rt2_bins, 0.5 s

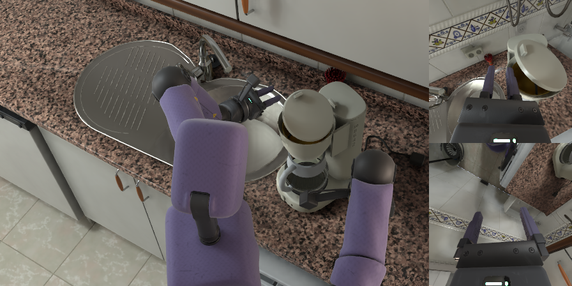R 276 2 643, 0 0 -100, 0 100 0, 68. L 184 543 399, 82 51 -26, 44 -85 -29, 20. Camera 75 -519 1625, -3 60 -80, 99 -8 -10

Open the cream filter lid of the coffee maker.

0 129 128 128 128 128 128 0 157 94 121 95 108 129 70
